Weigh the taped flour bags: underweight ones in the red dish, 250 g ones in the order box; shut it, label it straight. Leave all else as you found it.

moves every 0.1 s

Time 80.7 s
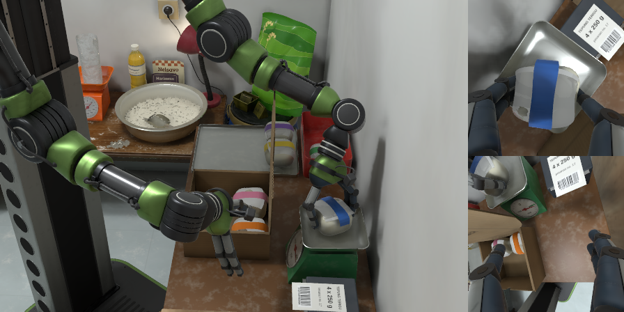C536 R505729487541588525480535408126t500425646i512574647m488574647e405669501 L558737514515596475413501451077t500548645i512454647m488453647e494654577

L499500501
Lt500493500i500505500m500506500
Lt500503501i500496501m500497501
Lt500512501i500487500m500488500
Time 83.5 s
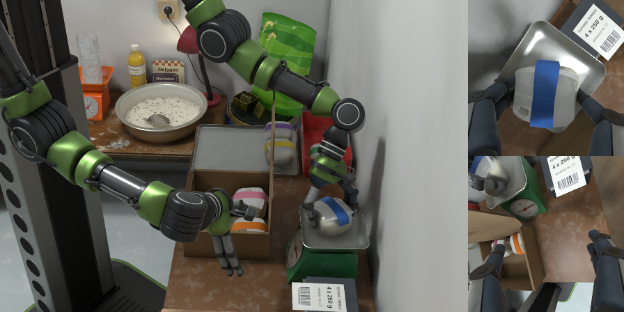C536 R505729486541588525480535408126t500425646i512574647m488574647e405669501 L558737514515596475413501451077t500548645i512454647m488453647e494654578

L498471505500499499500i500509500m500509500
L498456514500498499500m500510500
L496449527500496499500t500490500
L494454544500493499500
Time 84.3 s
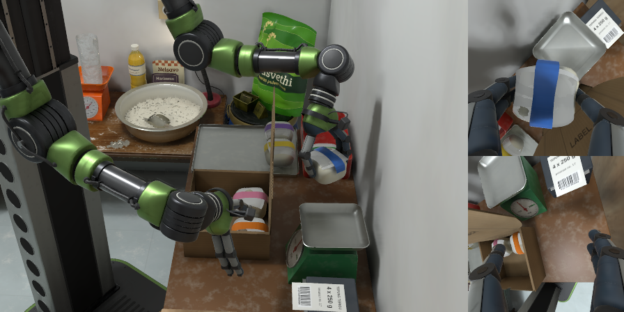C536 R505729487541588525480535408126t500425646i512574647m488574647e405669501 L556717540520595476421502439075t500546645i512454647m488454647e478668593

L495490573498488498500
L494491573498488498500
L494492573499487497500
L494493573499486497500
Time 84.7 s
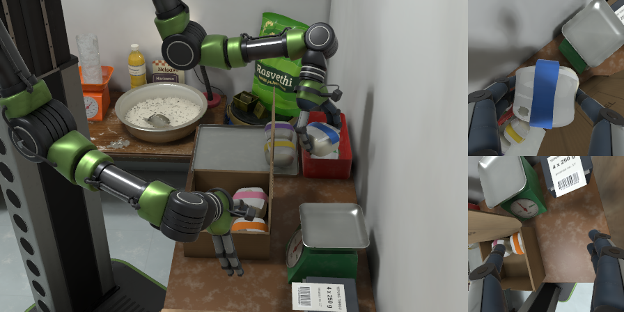C536 R505729487541588525480535408126t500425646i512574647m488574647e406669501 L554715564526594477430502429075t500546645i512454647m488454647e468673603

L494493572499485497500
L494493572498485496500
L492494572499484496500
L489496572499483496500
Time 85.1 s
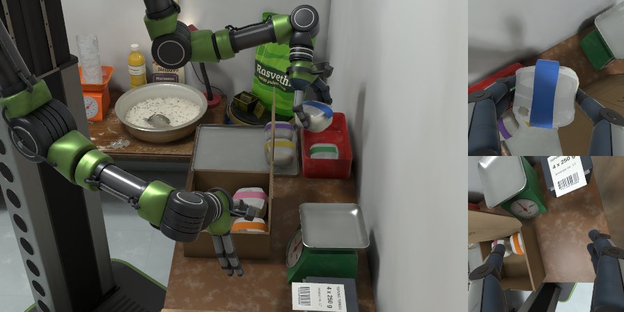C536 R505729487541588525480535408126t500425646i512574647m488574647e406669500 L553713587534592479443502418075t500546645i512455647m488454647e460675609

L482498569500483496500
L470501564500483497500
L458504555501484499500
L446509542502486501500
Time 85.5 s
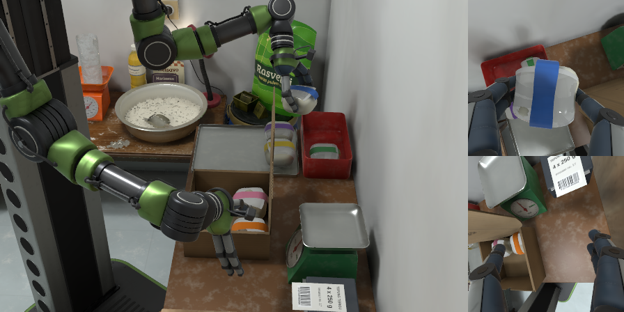C536 R505729487541588525480535408126t500425646i512574647m488574647e406669500 L543714608539591486459503409075t500546645i512455647m488454647e448677610

L438513527503489503500
L433517511503492506500
L433518495503495510500
L438518478502499514500
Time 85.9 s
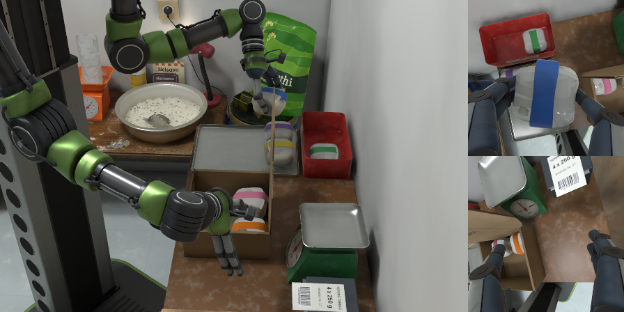C536 R505729487541588525480535408126t500425646i512574647m488574647e406669500 L523719611534594492467503406075t500546645i512455647m488454647e431677605

L445516464502502516500
L453513451501505517500
L459510444501507517500
L463507439500509517500
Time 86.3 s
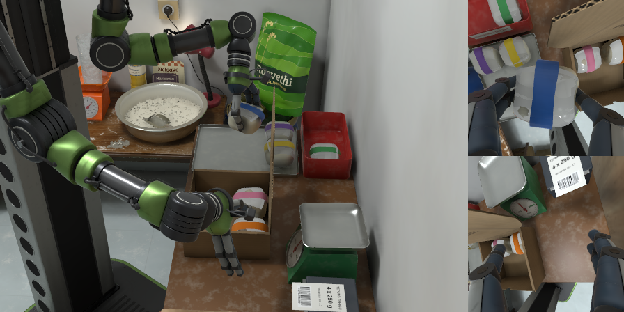C536 R505729486541588525480535408126t500425646i512574647m488574647e406669500 L508724596516598492462499407075t500546645i512455647m488454647e420675605

L465506437499509516500
L469506435499507514500
L473507433498504511500
L478509431498498506500
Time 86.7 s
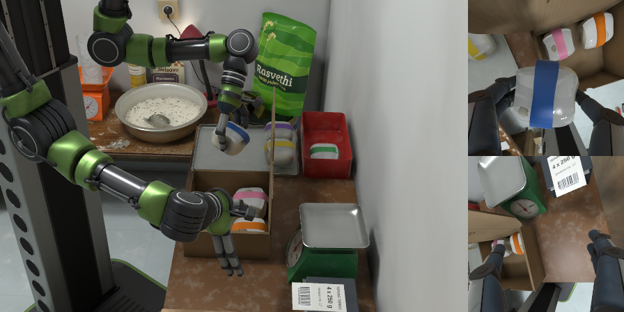C536 R505729487541588525480535408126t500425646i512574647m488574647e406669500 L498727575501600492456493410075t500546645i512455647m488454647e420675611

L481512432497492501500
L481514435495487495500
L480515440493483490500
L478516446493481487500
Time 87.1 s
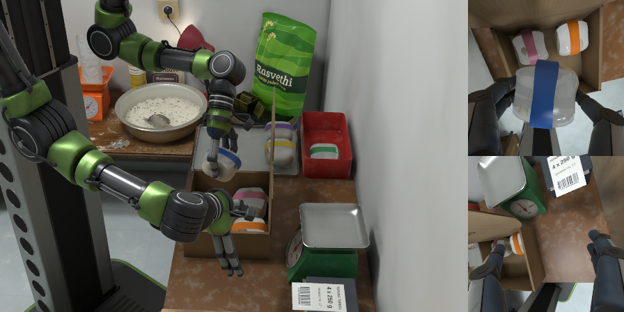C536 R505729486541588525480535408126t500425646i512574647m488574647e406669500 L493732554507599489469492405075t500546645i512455647m488454647e420674619

L478517452492480485500
L479523455492480485500
L482531460492481485500
L487542469492484487500
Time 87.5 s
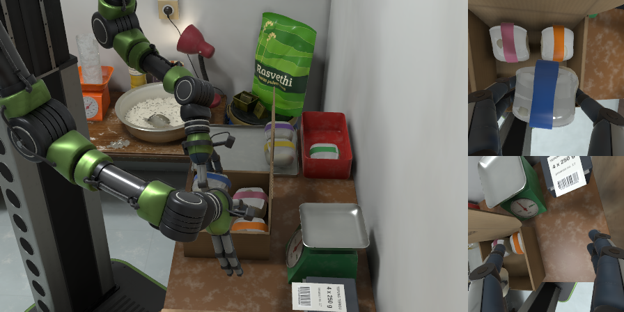C536 R504729487541588525480535408126t500425646i512574647m488574647e406669500 L487740540525596487489489401075t500546645i512455647m488454647e420673630

L493549479493489489500
L499550489495494493500
L501546495497497496500
L502539499
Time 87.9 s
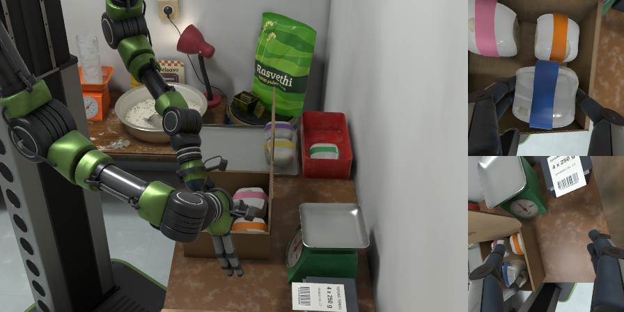C536 R505729486541588525480535408126t500425646i512574647m488574647e406669500 L487756536533593484495485401075t500546645i512455647m488454647e426673630

L502533500
L502528500
L502523500
L501515500
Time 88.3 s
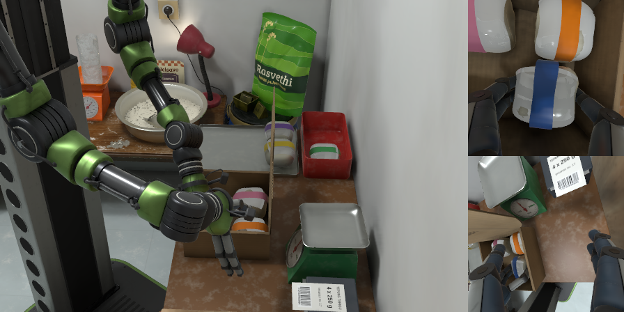C536 R505729486541588525480535408126t500425646i512574647m488574647e406669500 L487765536534593484495485401075t500546645i512455647m488454647e428675626

hold
hold
Lt500490500
hold
L499499500
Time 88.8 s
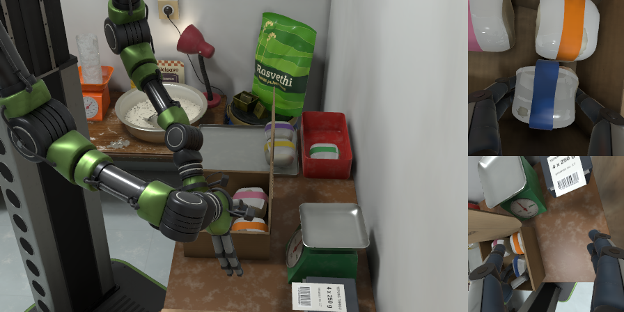C536 R504729486541588525480535408126t500425646i512574647m488574647e406669500 L487766536534593484495485401074t500546645i512455647m488454647e429675625

Li500509499
hold
Lm500510500
hold
L500500501t500492500i500507500m500508500
Lt500499500i500500501m500501500
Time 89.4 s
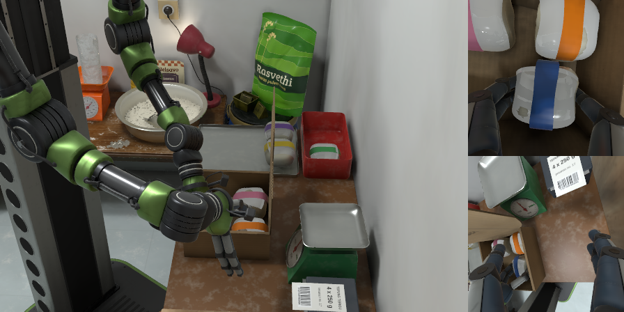C536 R505729486541588525480535408126t500425646i512574647m488574647e406669500 L487766536534593484495485401074t500546645i512455646m488454647e429675626

Lt500506500i500493500m500494500
L499500500t500508500i500491500m500492500
Lt500507500i500492499m500492500
Lt500505500i500495500m500496500
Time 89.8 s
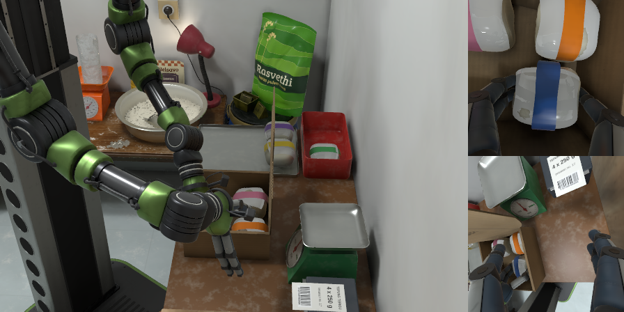C536 R505729486541588525480535408126t500425646i512574647m488574647e406669500 L487766536534593484495485401090t500554645i512448647m488447647e429675625

Lt500504500i500498500
Lt500502500
hold
hold
Lt500499500
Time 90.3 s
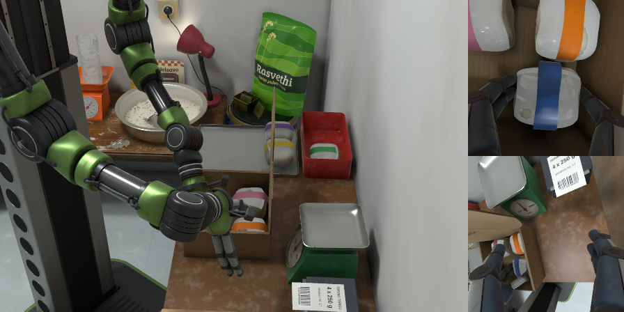C536 R505729486541588525480535408126t500425646i512574647m488574647e406669500 L487766536534593484495485401095t500557645i512445647m488446647e429675625

hold
L499493500t500498500
L499482501
L498466502500499501500t500498500
L496451505
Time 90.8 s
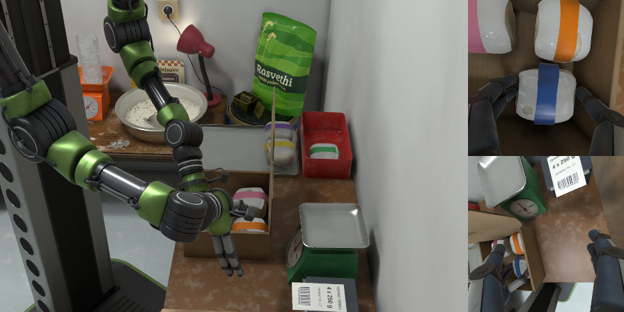C536 R505729486541588525480535408126t500425646i512574647m488574647e406669500 L487762535534593484495484401093t500556645i512445647m488446647e427674627

L497446514502495504500t500498500
L502451527504489506500t500499500
L507463538506483509500
L511476544508480511500
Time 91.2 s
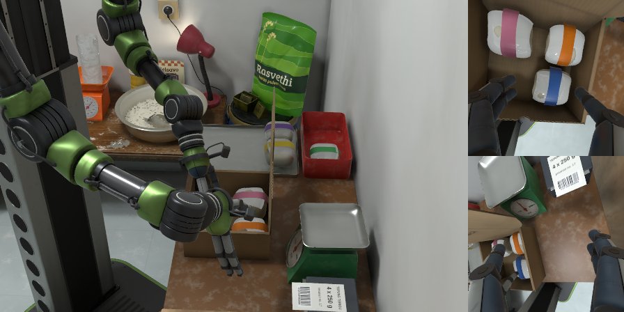C536 R504729487541588525480535408126t500425646i512574647m488574647e406669500 L487746542529595490505487401092t500555645i512445647m488446647e422672633

L512485544509480512500
L512490543510480512500
L511492542511480512500
L511493541511480513500
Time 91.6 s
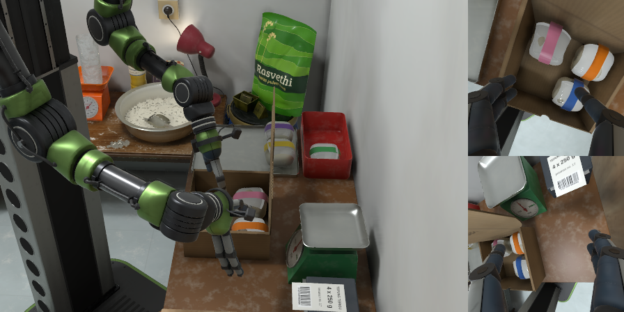C536 R505729486541588525480535408126t500425646i512574647m488574647e406669500 L491742557516599504528499404092t500555645i512445647m488446647e417671631

L511494541512481513500
L510495540512481513500
L510496541513482513500
L510497542513482513500
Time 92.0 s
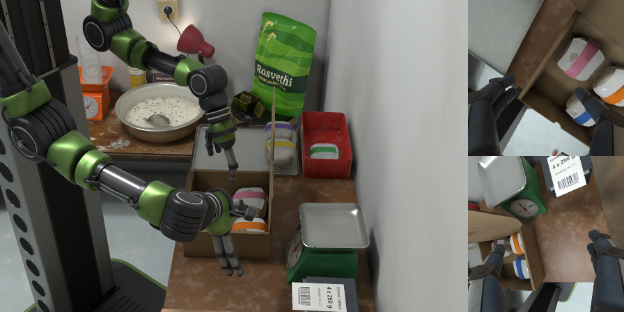C536 R505729486541588525480535408126t500425646i512574647m488574647e406669500 L494740570499598518547516413092t500555645i512445647m488446647e416673625

L511498544514482513500
L511500546515482512500
L512503551515482510500
L514506558515482507500
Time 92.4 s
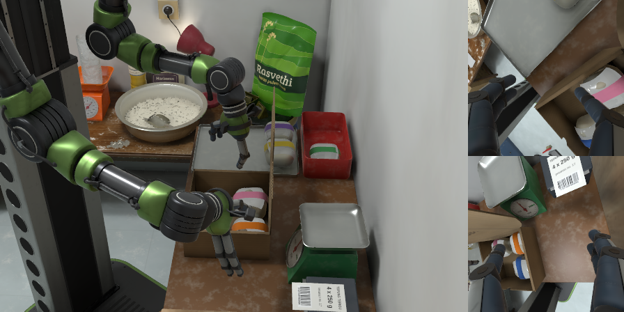C536 R505729486541588525480535408126t500425646i512574647m488574647e406669500 L497740585481593531559536428092t500555645i512445647m488446647e419674618

L517508564514482503500
L520509567512483498500
L524509567511484492500
L530509564509485487500
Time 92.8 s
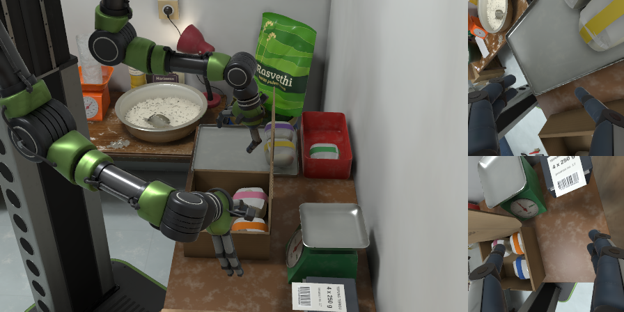C536 R505729487541588525480535408126t500425646i512574647m488574647e406669500 L503743606474589538572544446092t500555645i512445647m488446647e421675612

L535509559508486483500
L540507553507487480500
L542506548506487479500
L544505543504487478500
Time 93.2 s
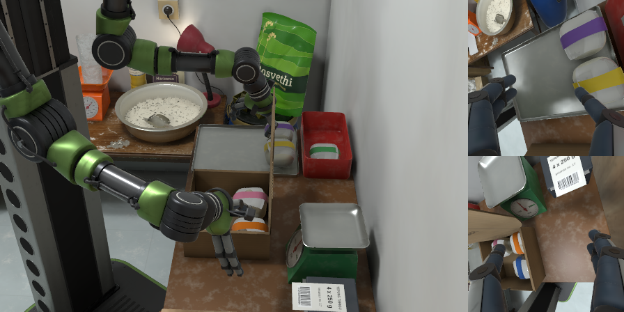C536 R505729487541588525480535408126t500425646i512574647m488574647e406669500 L515745624484590541587533463092t500555645i512445647m488446647e423676608

L544508539503488478500
L544511535502489478500
L538516527501491480500
L529520516499495483500
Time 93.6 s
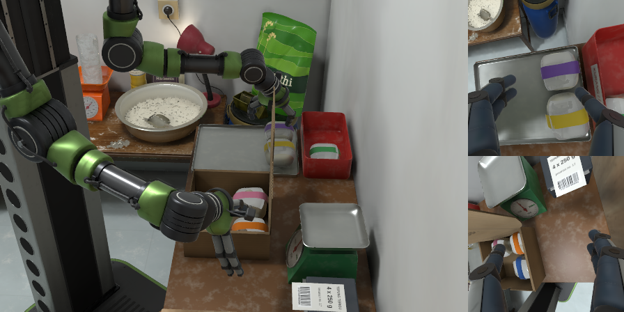C536 R505729487541588525480535408126t500425646i512574647m488574647e406669500 L529748635499591542596512476092t500555645i512445647m488446647e429677607

L519519507499498488500
hold
L504505501500500496500
hold
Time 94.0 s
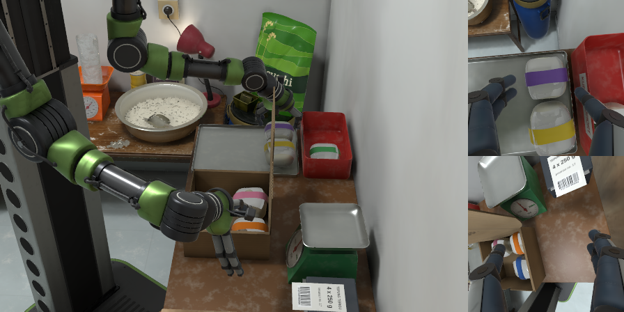C536 R505729487541588525480535408126t500425646i512574647m488574647e406669500 L534753637507591541597502478092t500555645i512445647m488446647e431677607

L499500500
hold
L499501500500500499500t500501500
L500508504499500497500
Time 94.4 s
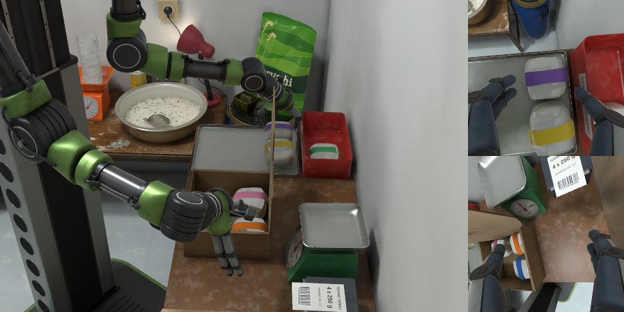C536 R505729487541588525480535408126t500425646i512574647m488574647e406669500 L534753637508591541597502478092t500555645i512445647m488446647e431677607

L502516508499500494500
L503524512499500494500
L503528514499500495500
L503528513
